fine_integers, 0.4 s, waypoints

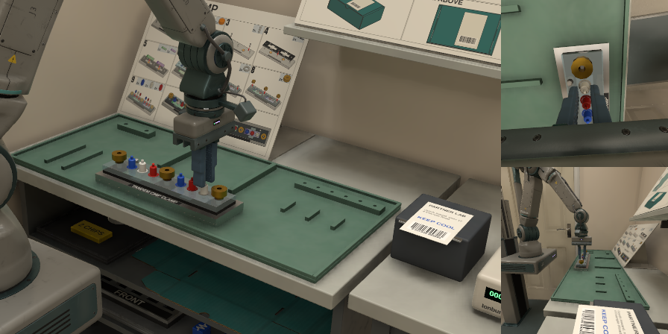R 446 -110 72, 1 0 -100, -100 5 -1, 15. Camera -498 -769 620, 78 47 -42, 53 -85 4
44566,-11033,7236,-21649,22680,-53,1540

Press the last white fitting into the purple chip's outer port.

44564,-10766,10275,-22574,21765,-37,5540
